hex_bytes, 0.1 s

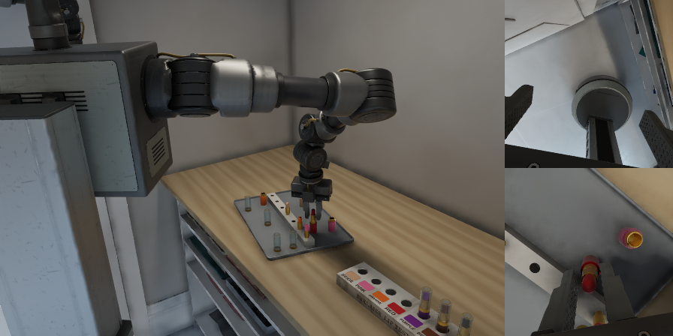R 150 609 1105, 7 98 16, 93 0 -37, 24. L -578 240 1362, 0 100 0, 99 0 -11, 110. Camera 675, -2 38 93, 100 5 0

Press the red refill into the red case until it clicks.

800800800800800800C4C8007FF800800800800000
